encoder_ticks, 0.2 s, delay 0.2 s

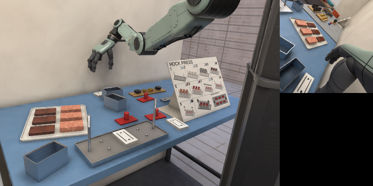R joints 45 59 47 40 -108 -98, 643 -388 170, 10 -4 -99, 45 89 1, 100, tips 20 -3 148, 31 116 150, 8 116 150, -13 48 79. Torso joints 607. Base. Camera 46 655 448, 30 -89 -33, -94 -34 6
2557,2717,2579,2500,817,934,100,20,-3,148,31,116,150,8,116,150,-13,48,79,607,0,0,2048

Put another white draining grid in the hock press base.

2556,2719,2585,2502,812,939,100,20,-3,148,31,116,150,8,117,150,-14,48,79,563,0,0,2048
